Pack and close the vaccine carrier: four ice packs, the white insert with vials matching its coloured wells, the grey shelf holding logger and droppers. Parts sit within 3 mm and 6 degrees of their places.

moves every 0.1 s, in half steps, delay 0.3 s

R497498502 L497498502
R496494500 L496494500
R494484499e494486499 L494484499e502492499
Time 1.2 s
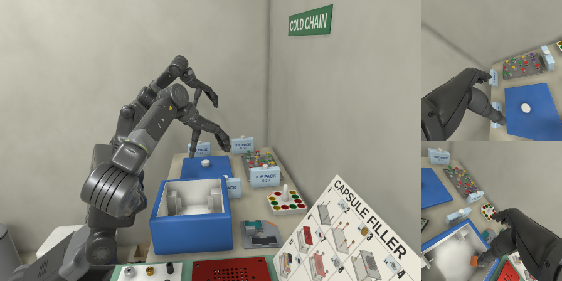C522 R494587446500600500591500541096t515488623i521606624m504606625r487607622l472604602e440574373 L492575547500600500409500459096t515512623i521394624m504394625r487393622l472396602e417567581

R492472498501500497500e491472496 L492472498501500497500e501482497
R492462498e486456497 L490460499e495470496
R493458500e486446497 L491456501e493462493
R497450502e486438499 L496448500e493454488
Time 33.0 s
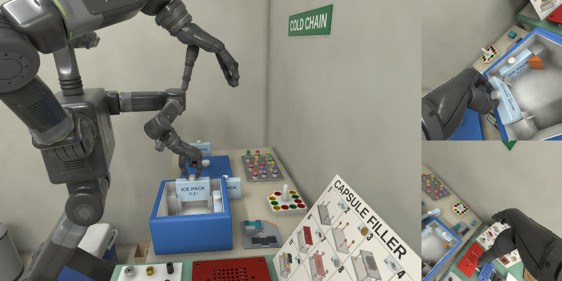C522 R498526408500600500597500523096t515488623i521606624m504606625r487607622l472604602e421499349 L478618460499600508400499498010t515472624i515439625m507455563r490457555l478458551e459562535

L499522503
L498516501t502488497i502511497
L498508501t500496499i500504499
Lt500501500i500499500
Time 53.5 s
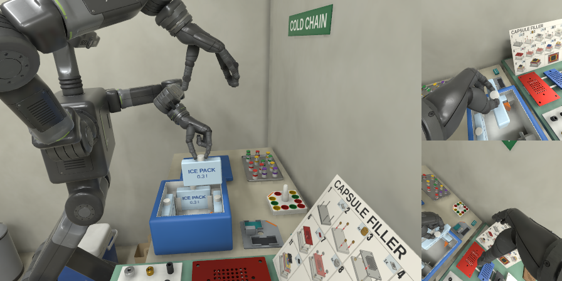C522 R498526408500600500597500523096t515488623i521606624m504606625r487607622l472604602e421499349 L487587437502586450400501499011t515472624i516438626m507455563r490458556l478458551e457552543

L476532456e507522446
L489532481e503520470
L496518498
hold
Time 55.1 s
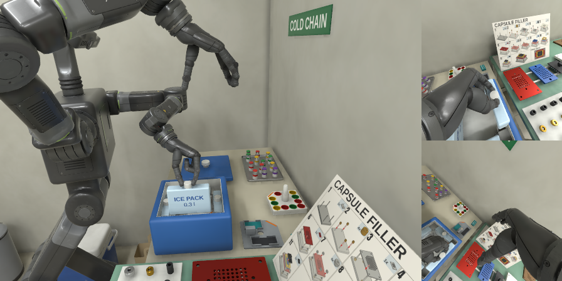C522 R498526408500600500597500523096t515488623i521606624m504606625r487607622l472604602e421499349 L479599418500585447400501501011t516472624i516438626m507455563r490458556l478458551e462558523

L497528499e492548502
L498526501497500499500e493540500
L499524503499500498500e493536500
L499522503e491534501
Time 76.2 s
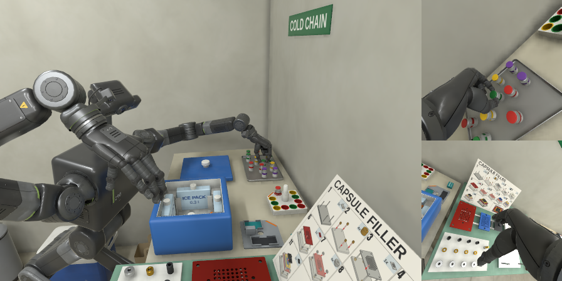C522 R459568362500600500596500472096t515488623i521606624m504606625r487607622l472604602e367550343 L560645539501600500401501516008t515469624i516437625m506456573r490460565l479461559e466613576

L496418470500514500500m500500497r500500497
L494424448500522500500m500500497r500500497l500500498
L494442429501532502500m500500497r500499497l500500498
L494464417501536502500
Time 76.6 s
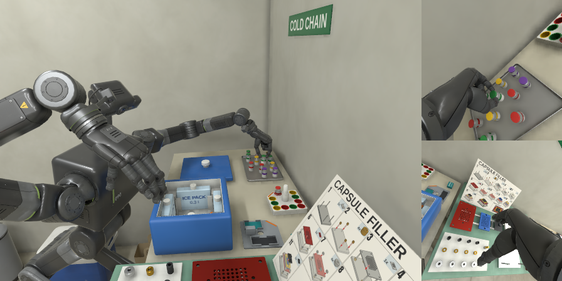C522 R459568362500600500596500472096t515488623i521606624m504606625r487607622l472604602e367550343 L560636538501600500402501518007t515469624i516438625m507456569r490460561l479461556e468611576

L493478413500538500500m500500497r500499498l500499498
L493490415500538500500
L492494414500538500500
L493498413500538500500t502490497m500499498r500499499l500499499
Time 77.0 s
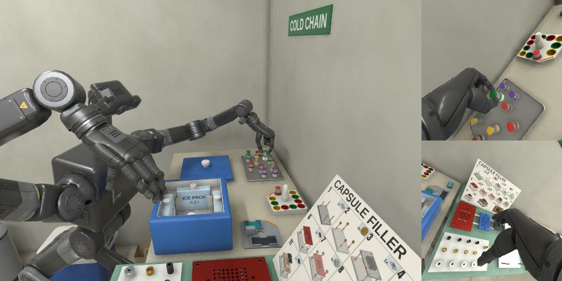C522 R459568362500600500596500472096t515488623i521606624m504606625r487607622l472604602e367550343 L559626523500600500408500540007t515468624i516438625m507456566r490460558l479460553e476611569

L493502413497538499500
L493506415497538499500e532504460
L493508415500538500500r499499499l500499499
L493510415500538500500
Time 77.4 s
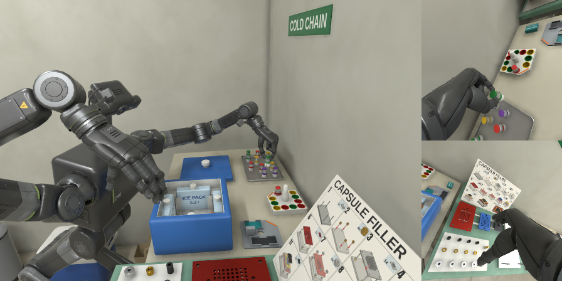C522 R459568362500600500596500472096t515488623i521606624m504606625r487607622l472604602e367550343 L558625504500600501423500564007t515468624i516438625m507455563r490459557l478459552e483612561

L493514415499538498500
L493516415499538498500
L492520414500538500500
L493524415500538500500
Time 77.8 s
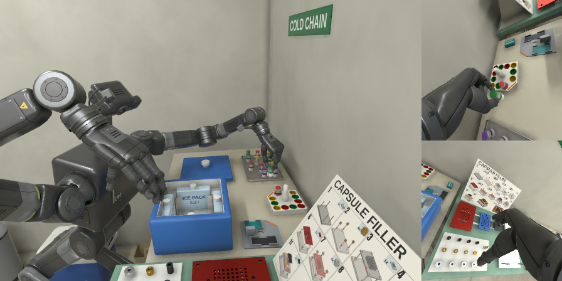C522 R459568362500600500596500472096t515488623i521606624m504606625r487607622l472604602e367550343 L556628486500600500444500583007t516468624i516437625m507455563r490458556l478458551e490614551

L492530418500536500500
L493534434498528501500
L495536461497518499500
L498528482499510498500
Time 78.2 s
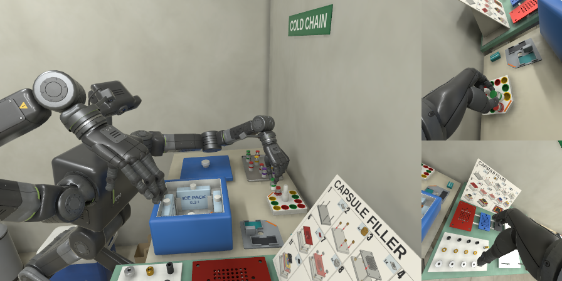C522 R459568362500600500596500472096t515488623i521606624m504606625r487607622l472604602e367550343 L555633468500600500470500595007t516468624i516437625m507455563r490458556l478458551e496616538

hold
L498502501
hold
hold
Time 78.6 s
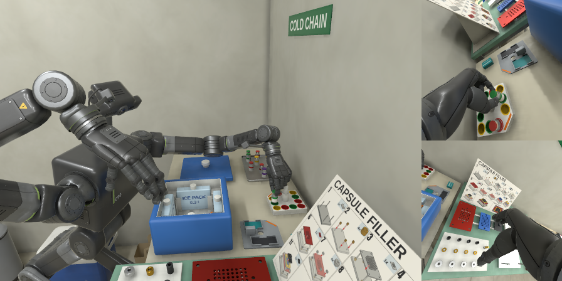C522 R459568362500600500596500472096t515488623i521606624m504606625r487607622l472604602e367550343 L555639460500600500482500598007t516468624i516437625m507455563r490458556l478458551e498619531

hold
hold
L499496503
hold
L498496504
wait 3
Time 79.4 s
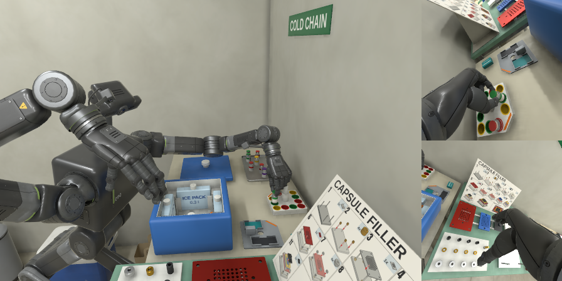C522 R459568362500600500596500472096t515488623i521606624m504606625r487607622l472604602e367550343 L555640460500600500481500598007t516468624i516437625m507455563r490458556l478458551e498619531

L498502501499500498500
L499506503498500497500t503490497i501510497r500499500
L499512503
L498516501
L498520501
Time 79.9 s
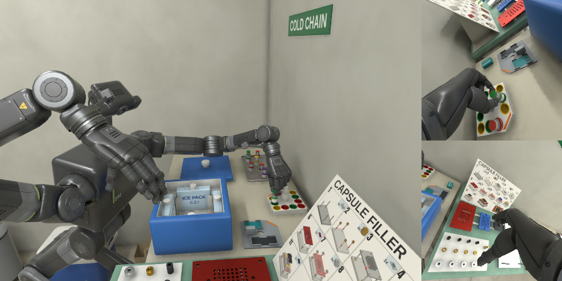C522 R459568362500600500596500472096t515488623i521606624m504606625r487607622l472604602e367550343 L555640460501600499481501598007t516468624i516437625m507455563r490458556l478458551e498619531

L498520501t500493498i501507498e496504505
L498512501t500498499i500503499
L498504501t500501500i500499500
Lt500501500i500499500
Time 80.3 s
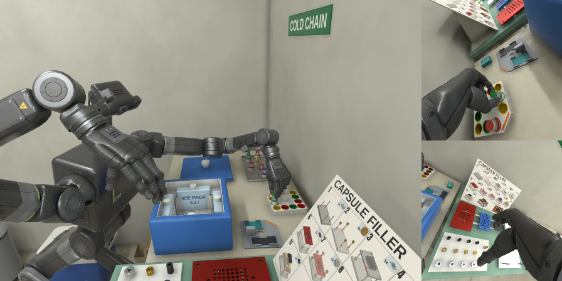C522 R459568362500600500596500472096t515488623i521606624m504606625r487607622l472604602e367550343 L555644461502600499481502598007t518468624i516437625m507455563r490457556l478458551e497621532

Lt500501500i500498500
Lt500502500i500498500
Lt500502500i500498500
Lt500502500m500500502r500501501l500501501
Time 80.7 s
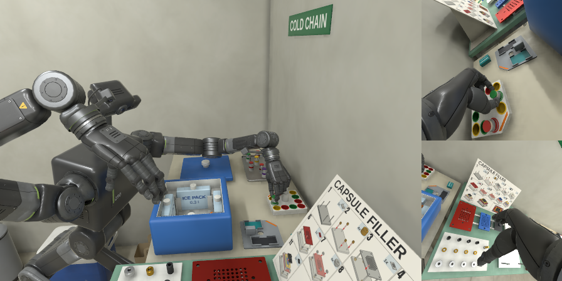C522 R459568362500600500596500472096t515488623i521606624m504606625r487607622l472604602e367550343 L555645461502600499481502598010t517470624i516436625m507455563r490457556l478458551e497622533

Lt499502500i500498500m500501506r500500503l501503503
Lt499502500m500502507r500501504l501503504
L499486503t498504500i499497500m500501507r500503504l501501505
L499464503498498501500m500500505r500502506l500500504
L503448520498490501500l500500502
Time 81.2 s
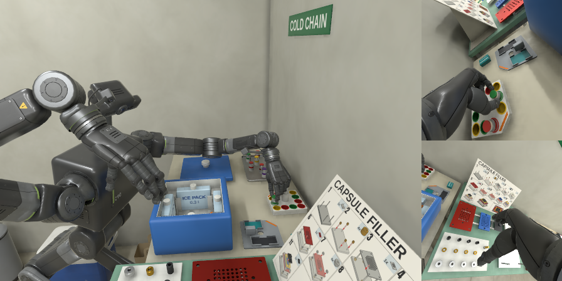C522 R459568362500600500596500472096t515488623i521606624m504606625r487607622l472604602e367550343 L555646461502600499481502598013t517472624i516433625m507456565r490458557l478459552e497622533

L508448547500478500500m500500502l500500502
L513458574500464500500m499500502r500500502
L516466591500456500500l501500502
L519476601500452500500
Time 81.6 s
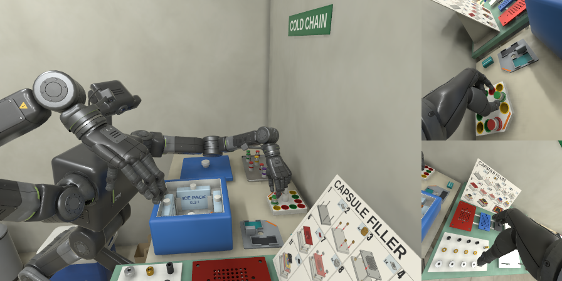C522 R459568362500600500596500472096t515488623i521606624m504606625r487607622l472604602e367550343 L555640462501600498479502598018t515476624i515430625m507457572r490460564l478461557e497619533

L521484602501450502500
L519488603501450502500
L519492603501450502500e469486557
L521494602500450500500
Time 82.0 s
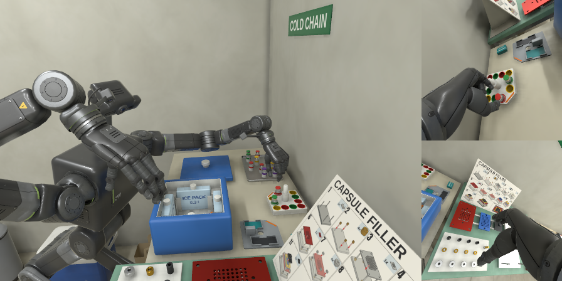C522 R458568362500600500596500472096t515488623i521606624m504606625r487607622l472604602e367550343 L559633480502600499451502587018t515476624i515430625m506457574r490460566l479461559e493617545

L521496602500450500500
L518502602500450500500
L519506601501450502500
L519510596500452500500
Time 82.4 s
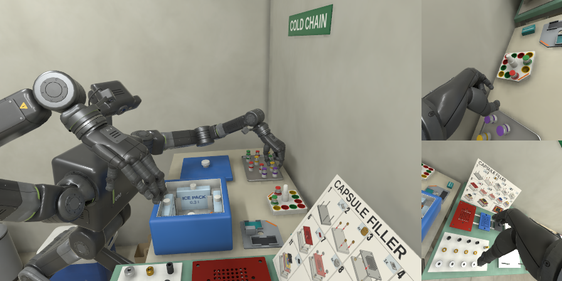C522 R459568362500600500596500472096t515488623i521606624m504606625r487607622l472604602e367550343 L563631501501600499423501563018t515476624i515430625m506457574r490460566l479461559e486614557

L517516588500456500500
L511522568502468499500
L505526539503480501500
L502524515
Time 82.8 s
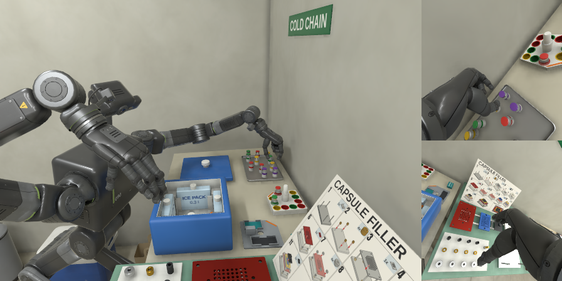C522 R459568362500600500596500472096t515488623i521606624m504606625r487607622l472604602e367550343 L568633522500600499405501532018t515476624i515430625m506457574r490460566l479461559e480614564

L500512504500498500500
hold
hold
hold
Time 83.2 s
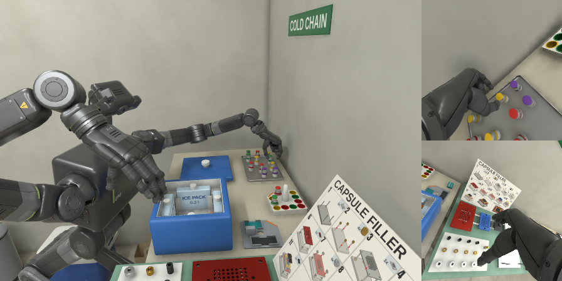C522 R459568362500600500596500472096t515488623i521606624m504606625r487607622l472604602e367550343 L570638532500600500401500515018t515476624i515430625m506457574r490460566l479461559e478615567

hold
hold
L498498497
hold
L496496498
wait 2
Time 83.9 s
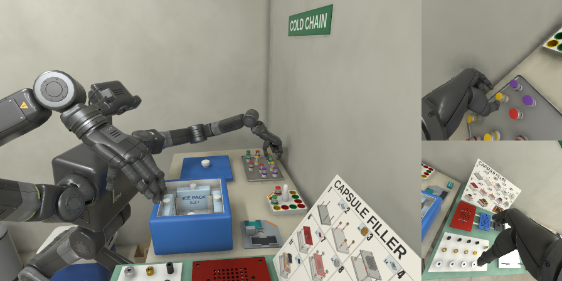C522 R459568362500600500596500472096t515488623i521606624m504606625r487607622l472604602e367550343 L570639532500600500401500516018t515476624i515430625m506457574r490460566l479461559e478615567

hold
L499510498
L499522498t500499500i500502500
L497530499t500497500i500504500
L498526501
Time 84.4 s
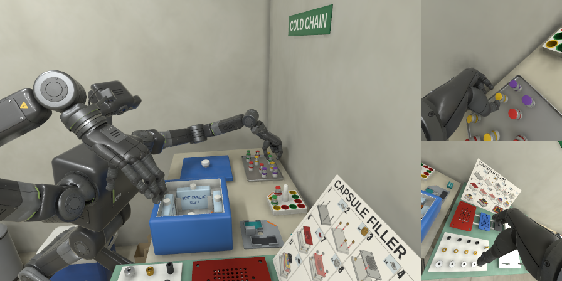C522 R459568362500600500596500472096t515488623i521606624m504606625r487607622l472604602e367550343 L570639532500600500401500516018t515476624i515430625m506457574r490460566l479461559e478615567

L498516501t500497500i500504500
Lt500498501i500504500
Lt500498501i500504500
Lt499497500i500505500
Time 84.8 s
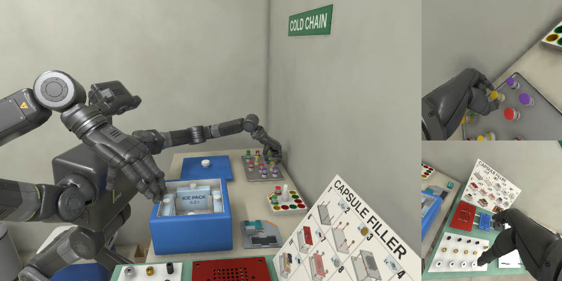C522 R459568362500600500596500472096t515488623i521606624m504606625r487607622l472604602e367550343 L570645532500600500401500516014t515474624i515433625m506457574r490460566l479461559e477617567

Lt499495500i500505500
Lt500495500i501505500
Lt501497499i501503499
L497486499t501493497i501507497m500500498r500500498l500500499
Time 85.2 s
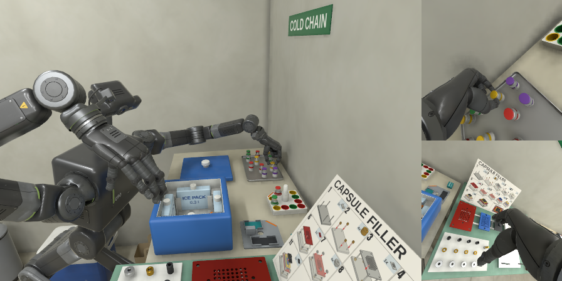C522 R459568362500600500596500472096t515488623i521606624m504606625r487607622l472604602e367550343 L570645532500600500401500516010t515471624i515437626m506457574r490460566l479461559e476617567

L497466499t501489496i501511496m501500497r500500497l500500497e506484499
L499442487500496500500e516480488
L503424470500488500500m500500497r500500497l501499497e529476475
L508426444500480500500m500500497r500500497
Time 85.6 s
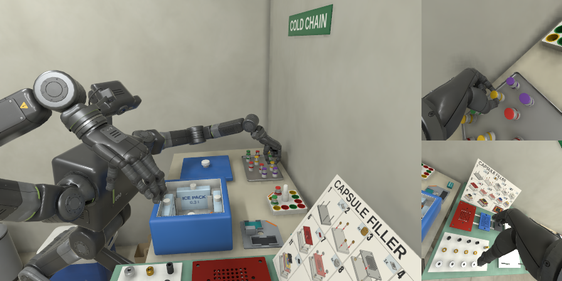C522 R459568362500600500596500472096t515488623i521606624m504606625r487607622l472604602e367550343 L570644532500600500401500516008t515470624i516439625m506457573r490460565l479461559e477617567

L510442421502472499500m500500497l501499498
L511464407502468499500m500500497r500500497l500500498
L511482404500466500500
L511494404500464500500m500500497r500499497l500500498
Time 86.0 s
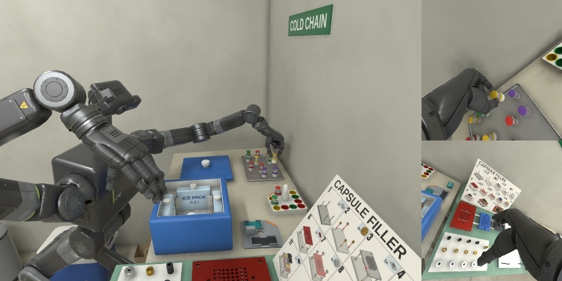C522 R459568362500600500596500472096t515488623i521606624m504606625r487607622l472604602e367550343 L571630524500600500400500505008t515470624i515439625m507456569r490460561l479460555e482612563

L511504404500464500500
L511512404500464500500m500500497l500499498
L513520403500464500500r500499499e536494405
L510528409500468500500
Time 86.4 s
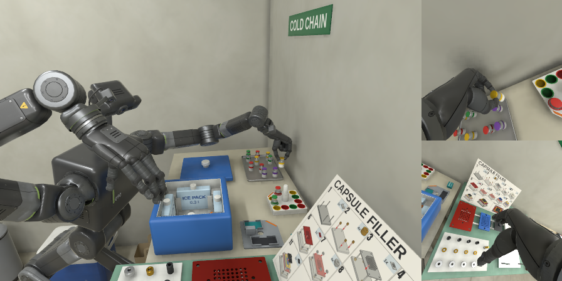C522 R459568362500600500596500472096t515488623i521606624m504606625r487607622l472604602e367550343 L574627504500600500402500480008t515470624i515439625m507456566r490460558l479460553e493611548

L510534417502470499500m500499499r500499499l500499499
L506538438502476499500
L503538463499486498500
L502528487m500499499r499499499
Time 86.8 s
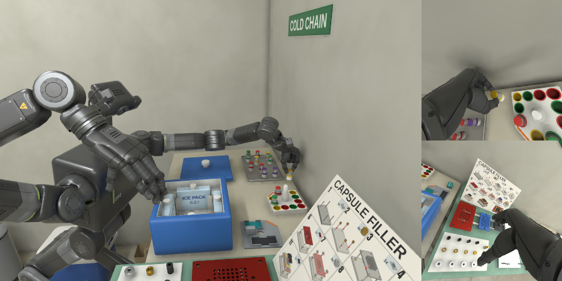C522 R459568362500600500596500472096t515488623i521606624m504606625r487607622l472604602e367550343 L576632484500600500410500457008t515470624i515439625m507456564r490459557l478459551e500610528

hold
L498500501500500500500
hold
L498498501
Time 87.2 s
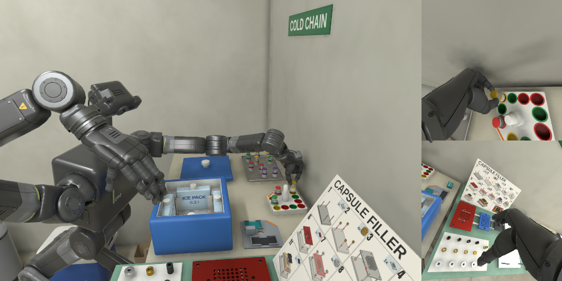C522 R459568362500600500596500472096t515488623i521606624m504606625r487607622l472604602e367550343 L577639477500600500414500448008t515470624i515439625m507455563r490458556l478458551e501613518

hold
hold
L499498506
hold
hold
